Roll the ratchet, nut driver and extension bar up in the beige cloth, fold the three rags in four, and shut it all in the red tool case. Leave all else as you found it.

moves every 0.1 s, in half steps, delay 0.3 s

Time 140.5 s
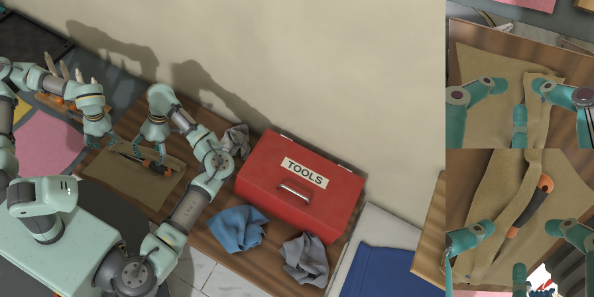C558 R468792416486594469463466413064t500460647i534520647m465520647e519745379 L427789426499600500474500597031t500524646i520488647m480489647e360736444

R502516496e499526498
R504518495
R504520495
R504518495501502497500
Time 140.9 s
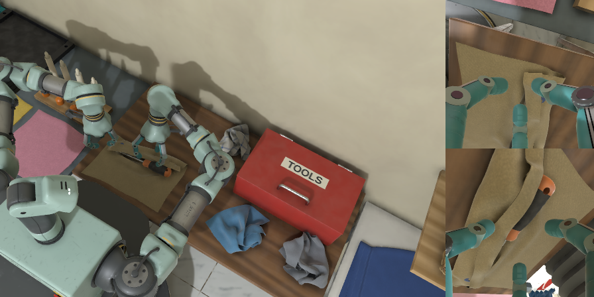C558 R469794416486594468463466414064t500460647i534520647m465520647e519748379 L427789426499600500474500597031t500524646i520488647m480489647e360736444

R501514495
hold
R501502497500500500500
hold
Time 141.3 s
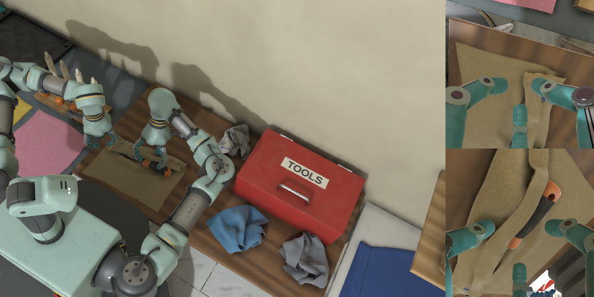C558 R469797415487594469463466414064t500460647i534520647m465520647e520751378 L427789426499600500474500597031t500524646i520488647m480489647e360736444

R501498497
hold
hold
hold
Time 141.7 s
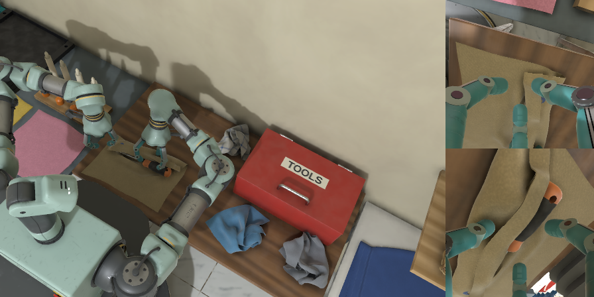C558 R469798415487594469463466414064t500460647i534520647m465520647e520751378 L427789426499600500474500597031t500524646i520488647m480489647e360736444

R500498496
R499496491
R497496488
R496496486
R495494484
R496492486
R496490486
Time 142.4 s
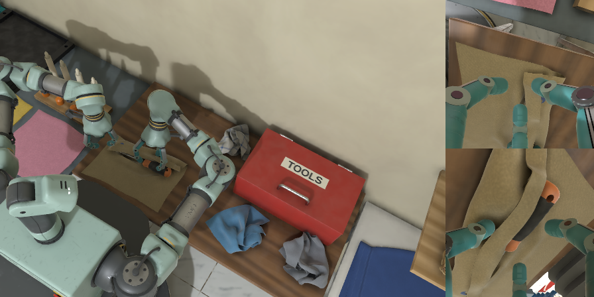C558 R469798414487594469462466414064t500460647i534520647m465520647e520751378 L427789426499600500474500597031t500524646i520488647m480489647e360736444

R495490487
R496488489
R496488489
R497486488
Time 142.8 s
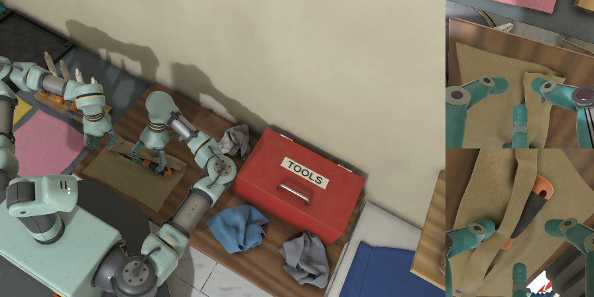C558 R468797412487594469463466414064t500460647i534520647m465520647e521750377 L427789426499600500474500597031t500524646i520488647m480489647e360736444

R497488488
R497488490
hold
R499492494
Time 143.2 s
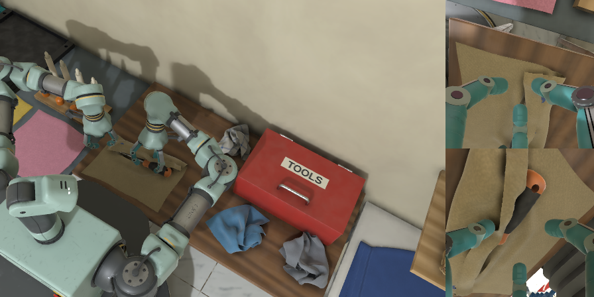C558 R467795410487594469463466414064t500460647i534520647m465520647e522749377 L427789426499600500474500597031t500524646i520488647m480489647e360736444

hold
hold
hold
hold
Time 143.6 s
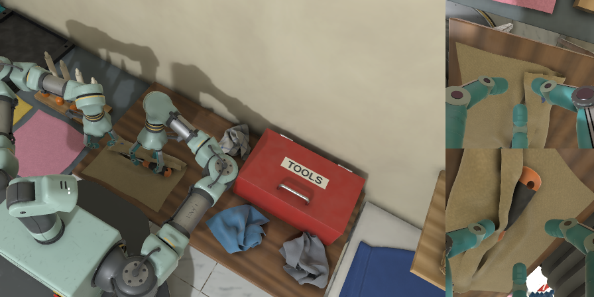C558 R467794410487594469463466414064t500460647i534520647m465520647e522748377 L427789426499600500474500597031t500524646i520488647m480489647e360736444

hold
R499498494
R498496492
R497496488
R496494486
R494494482
R493494481
